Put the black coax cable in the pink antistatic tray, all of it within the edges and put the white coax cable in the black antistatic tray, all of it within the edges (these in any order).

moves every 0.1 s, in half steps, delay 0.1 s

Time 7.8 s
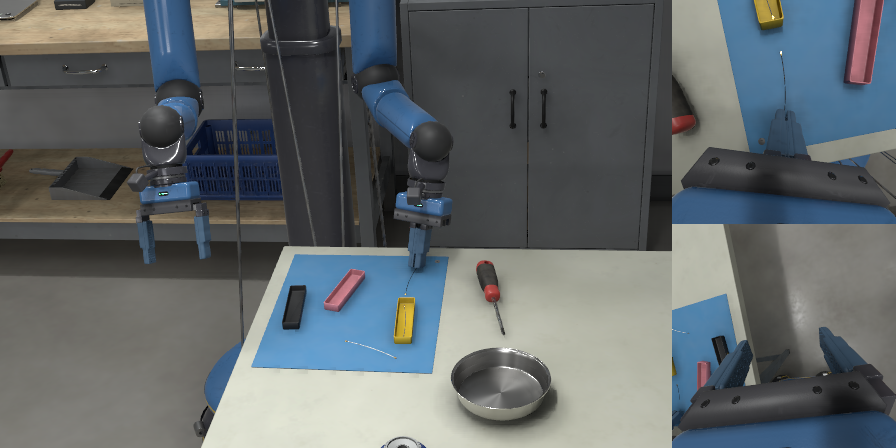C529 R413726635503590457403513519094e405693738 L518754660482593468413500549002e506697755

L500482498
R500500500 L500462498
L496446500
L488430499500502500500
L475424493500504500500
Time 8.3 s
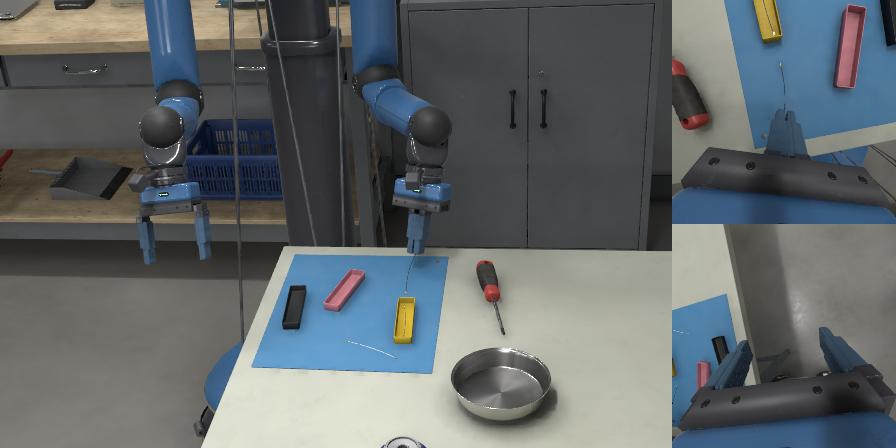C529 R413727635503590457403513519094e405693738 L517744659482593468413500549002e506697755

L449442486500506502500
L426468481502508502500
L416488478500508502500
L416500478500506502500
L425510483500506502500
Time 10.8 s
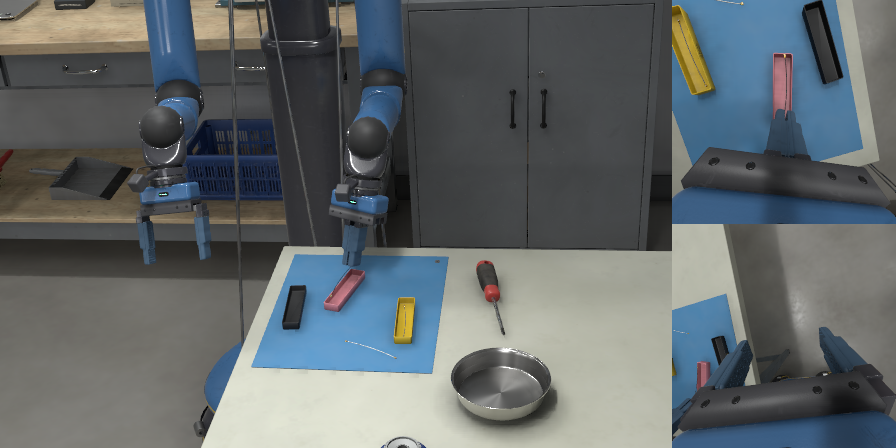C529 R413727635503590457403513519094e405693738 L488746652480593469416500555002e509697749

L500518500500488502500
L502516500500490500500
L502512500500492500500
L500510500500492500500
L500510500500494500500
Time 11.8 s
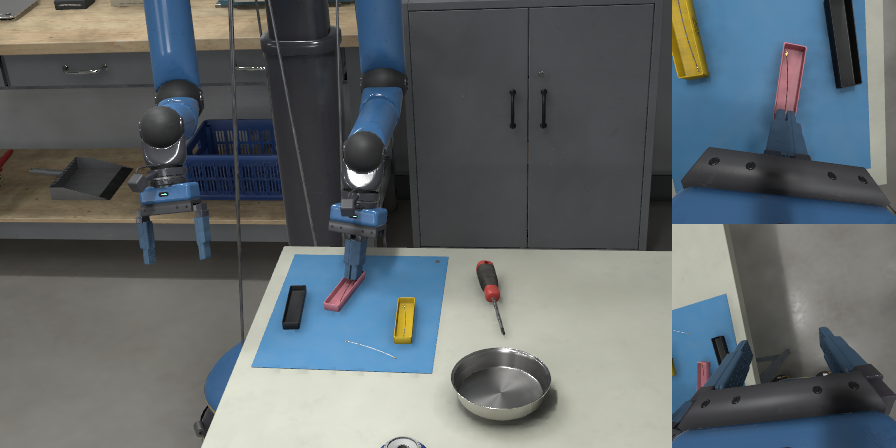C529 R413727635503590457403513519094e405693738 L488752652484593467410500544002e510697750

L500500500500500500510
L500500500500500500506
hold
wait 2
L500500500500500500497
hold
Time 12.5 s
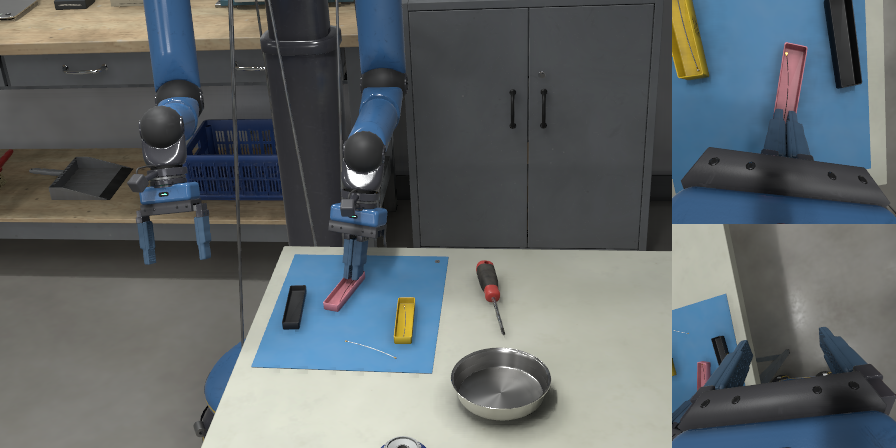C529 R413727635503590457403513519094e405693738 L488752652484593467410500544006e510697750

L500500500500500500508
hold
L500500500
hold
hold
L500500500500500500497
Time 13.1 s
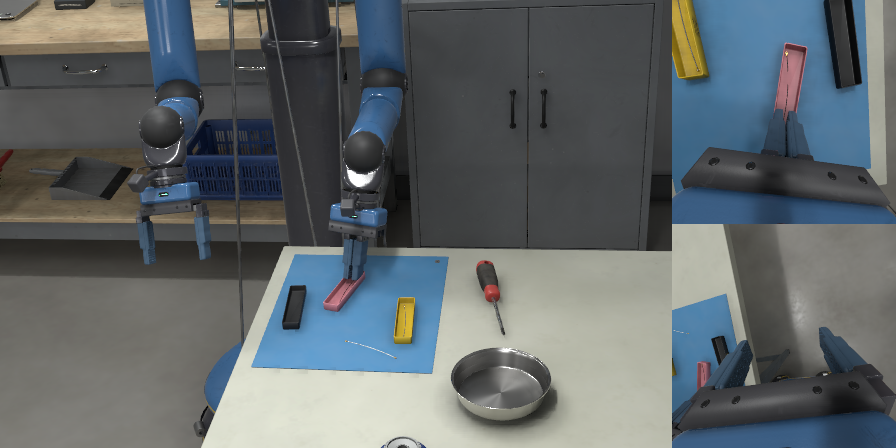C529 R413727635503590457403513519094e405693738 L488752652484593467410500544006e510697750

hold
hold
L500486500500500500509
L500470498498502498500
L501460492494512485500
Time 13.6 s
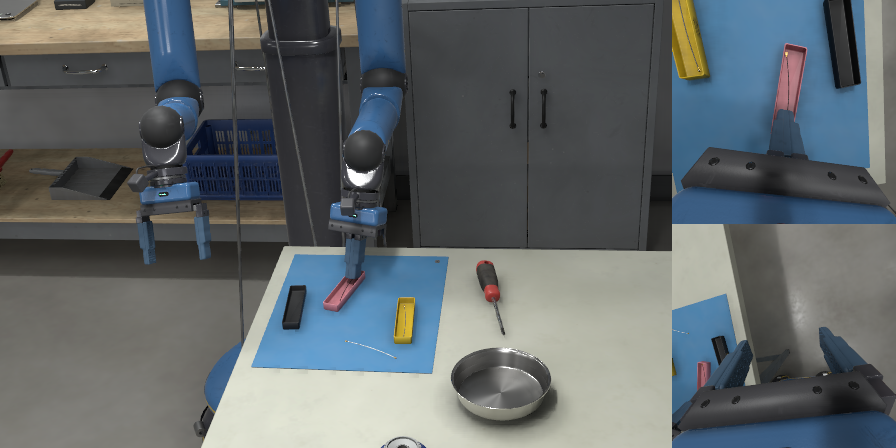C529 R413727635503590457403513519094e405693738 L488752652484593467410500544000e510697750

L502454484491524471516
L503456476492530461500
L502462468495536457500
L499470458501538456500
L497480453507538457500
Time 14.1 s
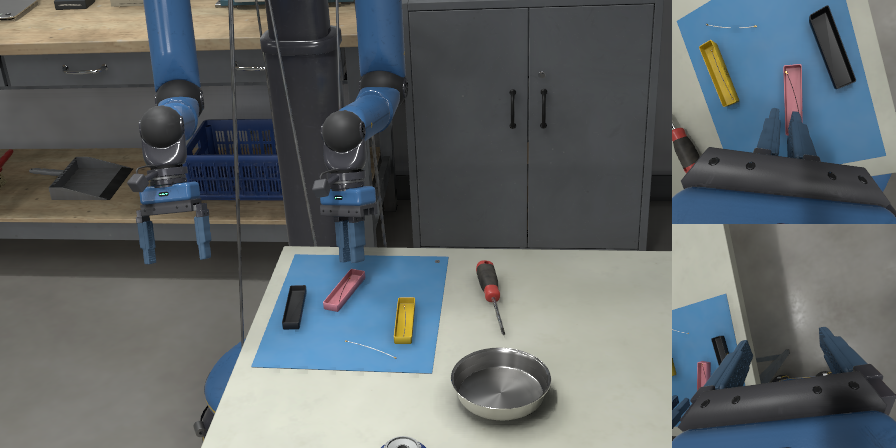C529 R413727635503590457403513519094e405693738 L488740646501593462427527563016e509698744

L496488449513540459500
L496492447518542462500
L494496445522544464500
L492498445524544468500
L492500445525544473500
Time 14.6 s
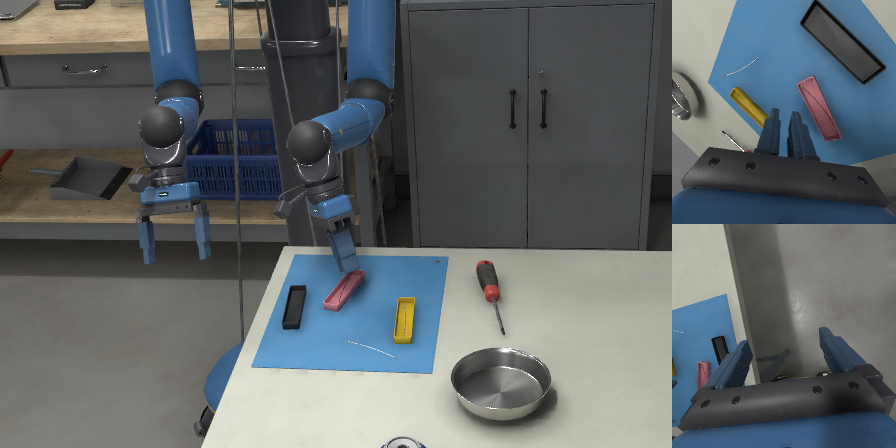C529 R413727635503590457403513519094e405693738 L487737632524592470471536589016e501695723

L492502443527546475500
L492504443527550479500
L490508443526550483500
L490514445524546487500
L492514451519542490500
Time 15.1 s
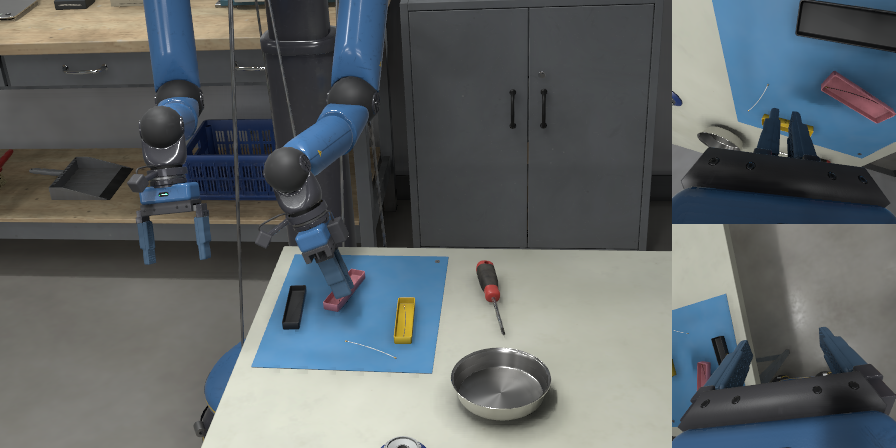C529 R413727635503590457403513519094e405693738 L485738616534592481521513597016e493686702

L494512465513532493500
L495510477506520497500
L497506490502510498500
hold
L500498500
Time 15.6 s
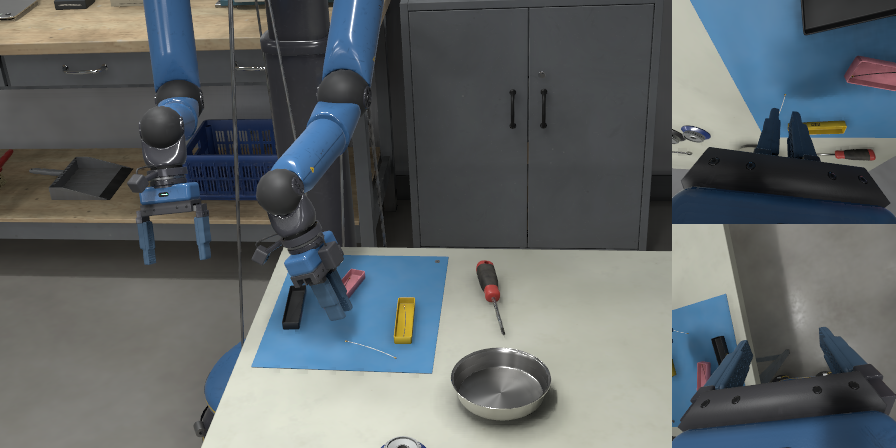C529 R413727635503590457403513519094e405693738 L483742607535592482546500589016e490679692

hold
L500502500
L504512496
L511522493
L517534492
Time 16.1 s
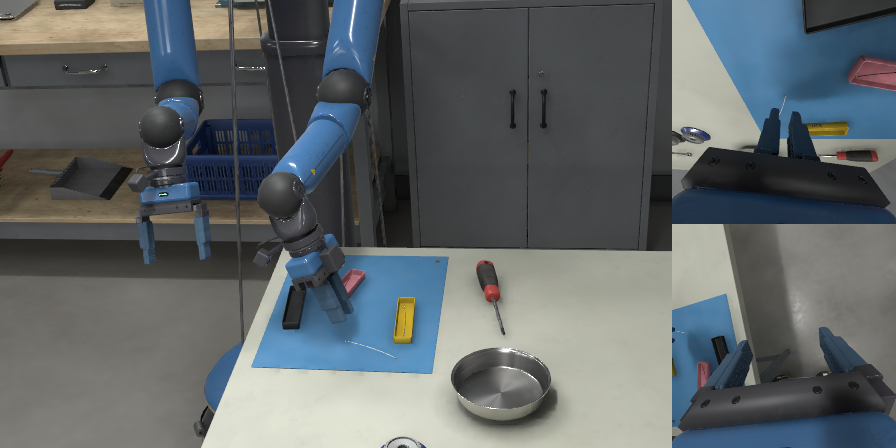C529 R413727635503590457403513519094e405693738 L484743606535592482546500589016e490678691

L517542494
L511536495
L504524498
L500514500
L500508500
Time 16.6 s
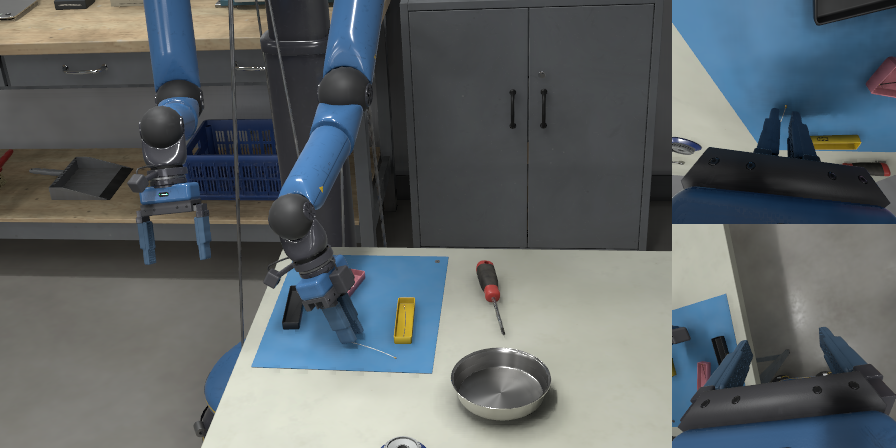C529 R413727635503590457403513519094e405693738 L487753605535592482546500589016e491676688

L500506500
L500506502
hold
hold
L500504500500500500484
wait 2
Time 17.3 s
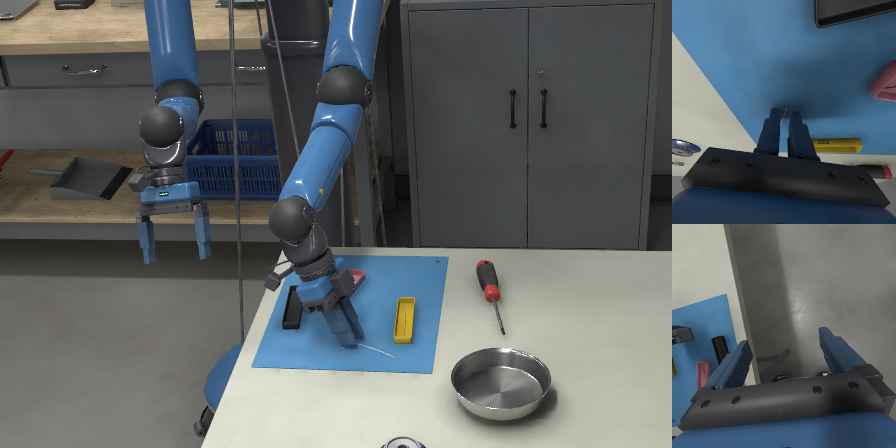C529 R413727635503590457403513519094e405693738 L487754605535592482546500589016e490675688

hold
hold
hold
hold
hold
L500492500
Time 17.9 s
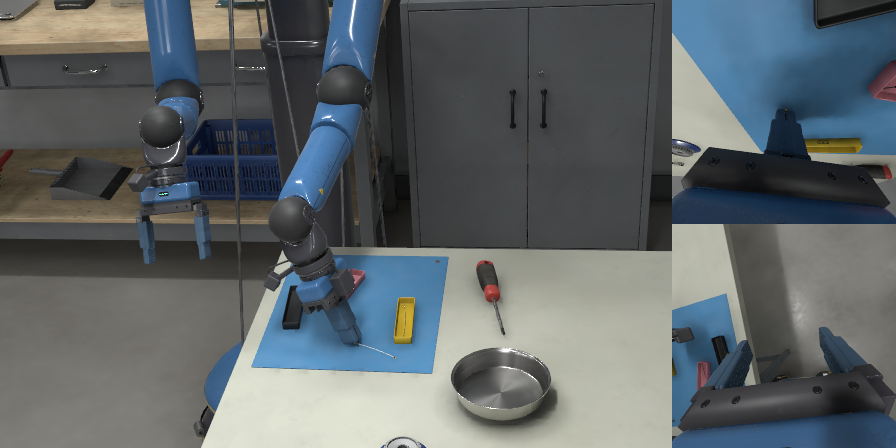C529 R413727635503590457403513519094e405693738 L487754605535592482546500589002e490675688

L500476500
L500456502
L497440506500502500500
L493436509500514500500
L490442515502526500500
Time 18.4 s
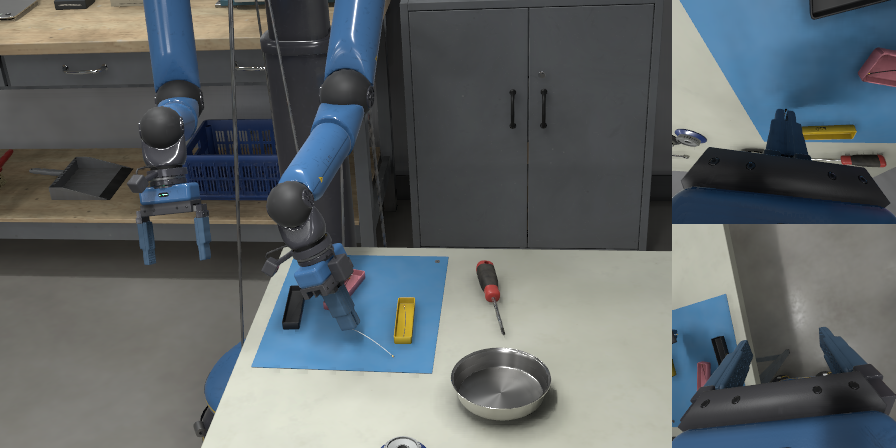C529 R413727635503590457403513519094e405693738 L487745605534592481547501589003e491679691

L485452522502532500500
L478462530500534498500
L473476539500534498500
L471486545502534500500
L470492547502534500500
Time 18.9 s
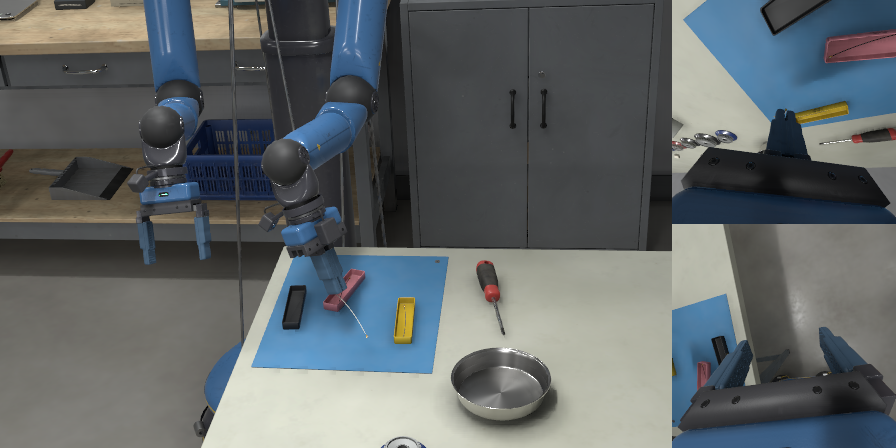C529 R413727635503590457403513519094e405693738 L482732612528592473570500571002e493686703

L470496547500534500500
L470500547500534500500
L471502545500534500500
L469504547502534500500
L470506547502532500500
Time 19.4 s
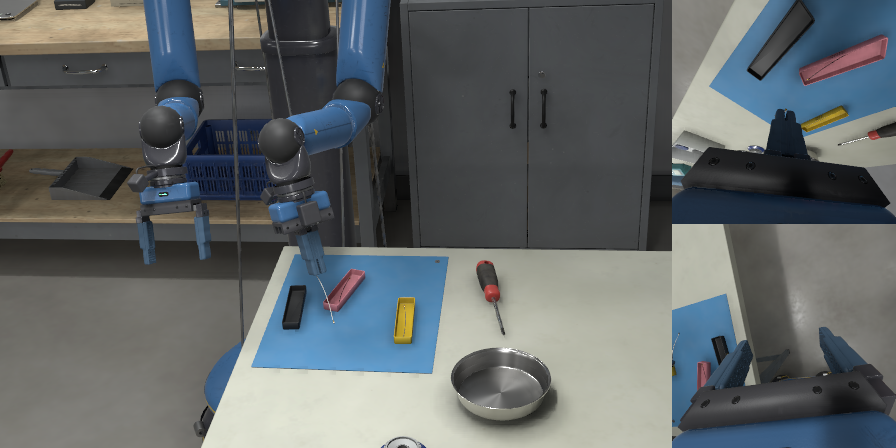C529 R413727635503590457403513519094e405693738 L473731625517592465590500544002e496692717

L471510545500532500500
L471514545500532500500
L475514539502530500500
L480514532502524502500
L483512522500516502500
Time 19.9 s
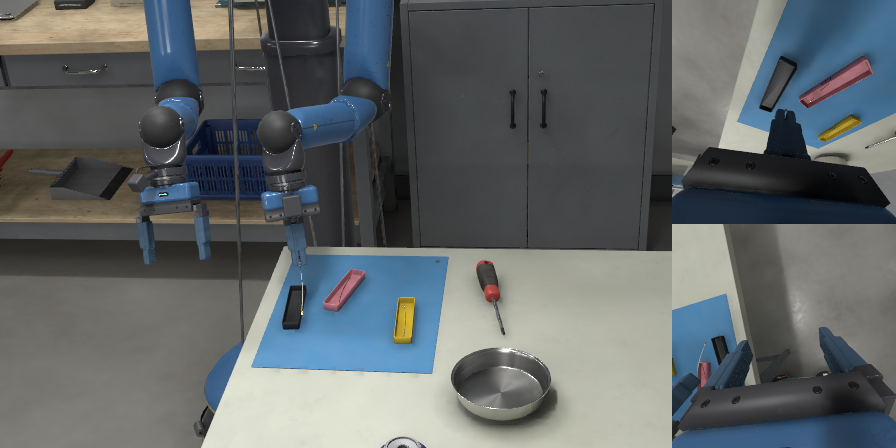C529 R413727635503590457403513519094e405693738 L465734638506593463599499514002e500696728

L490510515500510500500
L495504507500506500500
hold
hold
hold
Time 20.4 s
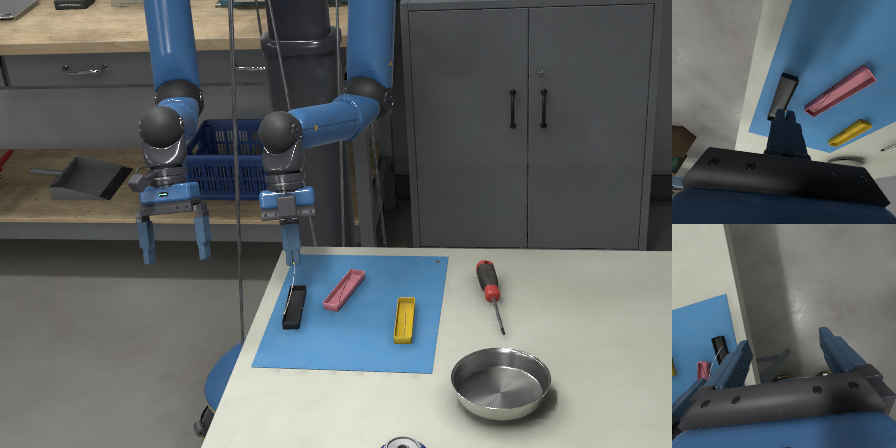C529 R413727635503590457403513519094e405693738 L463736641502593462600500505002e501696731

hold
hold
hold
hold
hold
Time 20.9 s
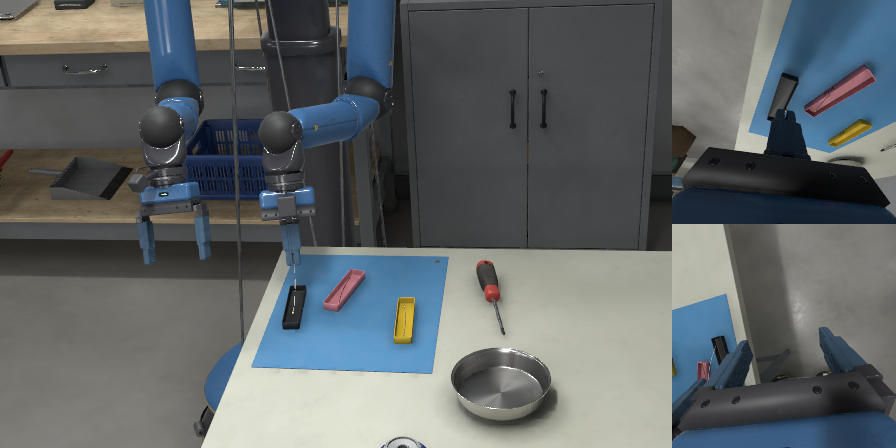C529 R413727635503590457403513519094e405693738 L463736641502593462600500505002e501696731

L500512500500492500500
L502524500500484500500
L502532502500482500500
L502536502500484500500
L500534500500498500500
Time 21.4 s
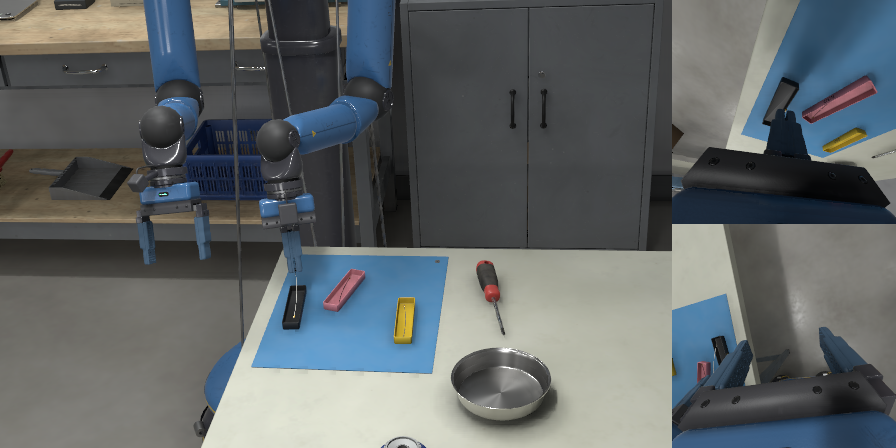C529 R413727635503590457403513519094e405693738 L463740641505593463599500513002e501696731

L500528500500514500500
L500522502500520500500
L498518502500520500500
L498514500500518500500
L498512500500514500500
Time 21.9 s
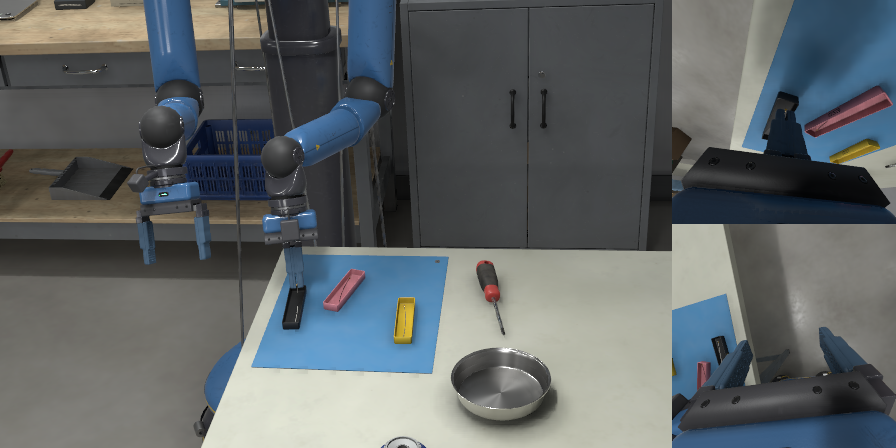C529 R413727635503590457403513519094e405693738 L463748641503593462600500507002e502697732

L498510500500510500500
L500510500500508500500
L500508500500506500500
L500506500500504500500
hold
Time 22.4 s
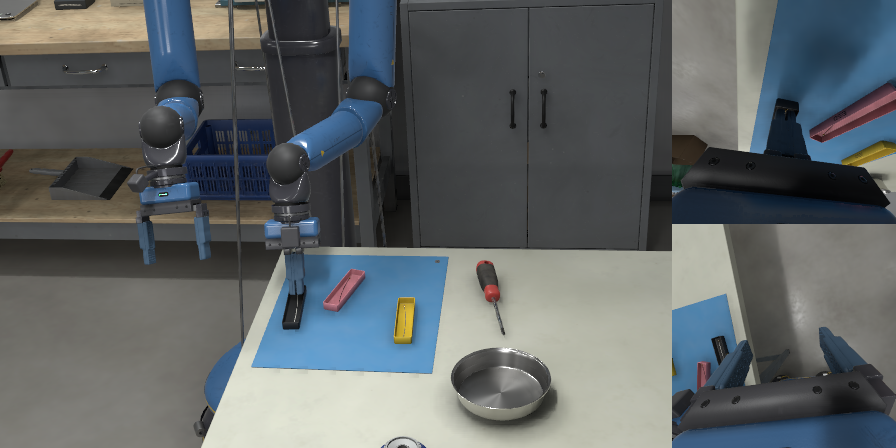C529 R413727635503590457403513519094e405693738 L462752641498593462600500495002e503697733

hold
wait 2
L500500502500500500510
L500500502500500500506
L500500500
hold
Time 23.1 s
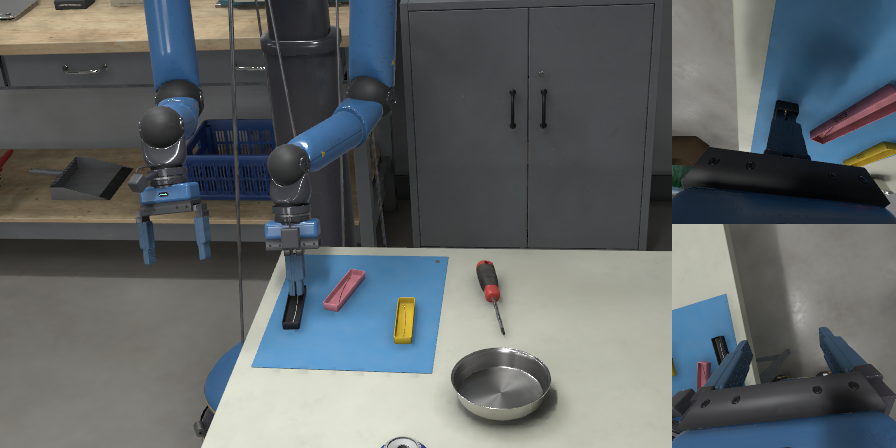C529 R413727635503590457403513519094e405693738 L462752641498593463600500494002e503697733

hold
hold
L500500500500500500497
hold
L500498500500500500508
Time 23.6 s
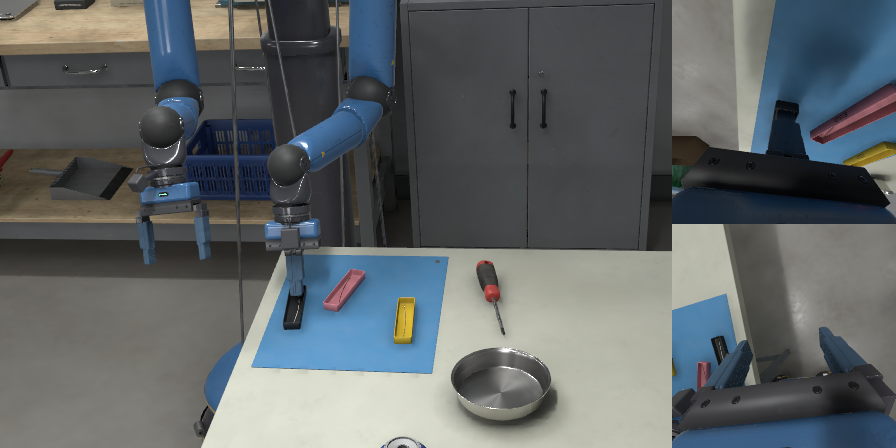C529 R413727635503590457403513519094e405693738 L462752641498593463600500494000e503697733

hold
hold
hold
L500500500500500500497
hold
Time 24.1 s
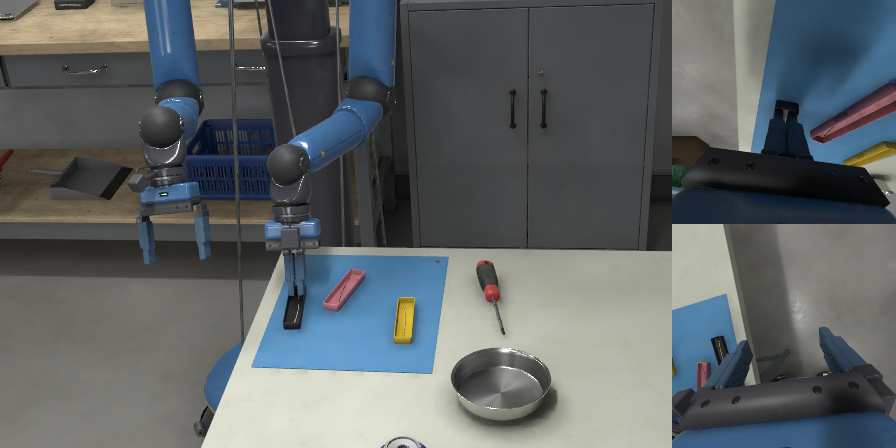C529 R413727635503590457403513519094e405693738 L462752641498593463600500494006e503697733

hold
L500500500500500500509
hold
hold
hold
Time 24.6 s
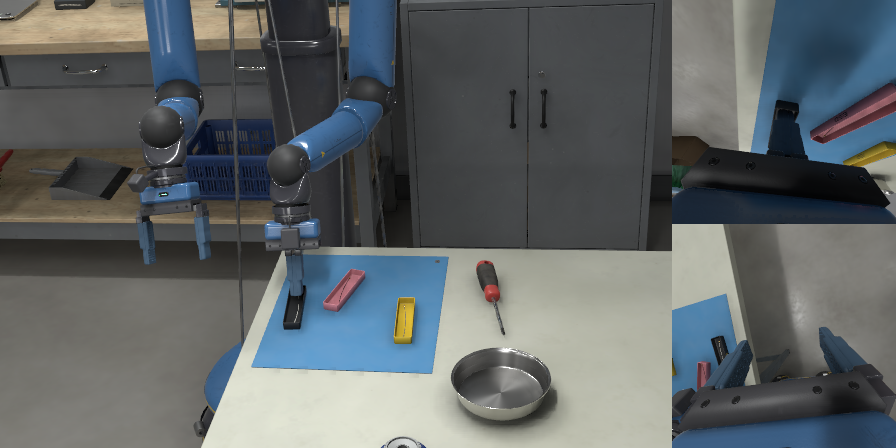C529 R413727635503590457403513519094e405693738 L462752641498593463600500494000e503697733

hold
hold
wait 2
L500486502
L500470502
L501448506500500504500
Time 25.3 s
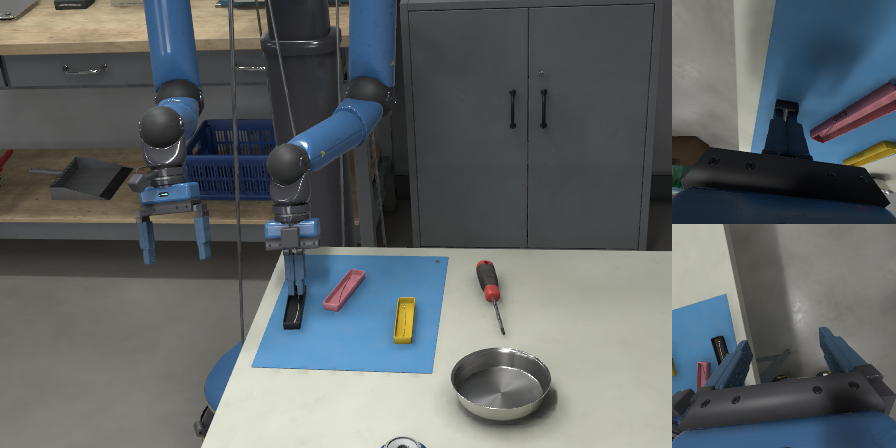C529 R413727635503590457403513519094e405693738 L462751641498593463600500494005e503697733

L503430512499502508540
L509424529501502512540
L515424546501502512540
L518430554501502512540
L516440552503502512540
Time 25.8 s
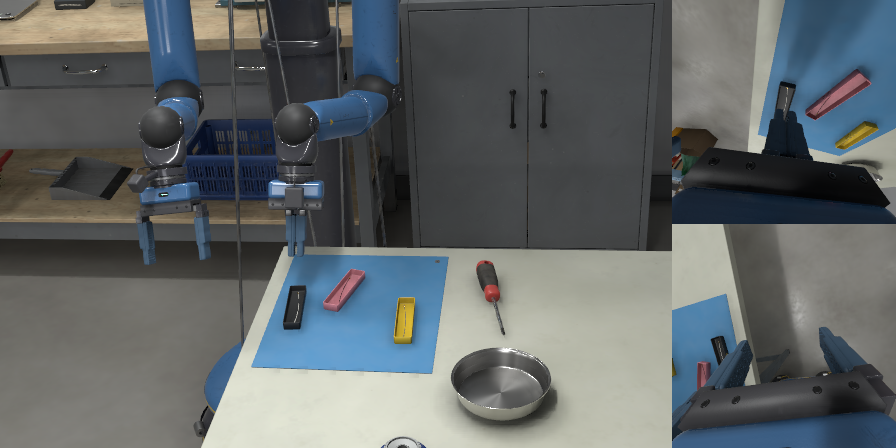C529 R413727635503590457403513519094e405693738 L464733648490592462599508493010e506697739

L512458538503502508540
L507474523502502504540
L503490510502500502540
L500498502
hold
